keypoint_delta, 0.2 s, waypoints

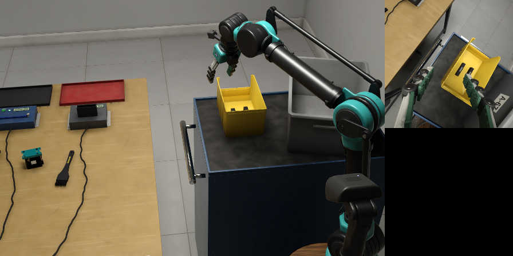R 87 1050 1670, -13 92 38, 88 -7 48, 66. Camera 2268, -1 61 79, 100 1 0

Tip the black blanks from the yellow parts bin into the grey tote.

R495518527506500509520506478
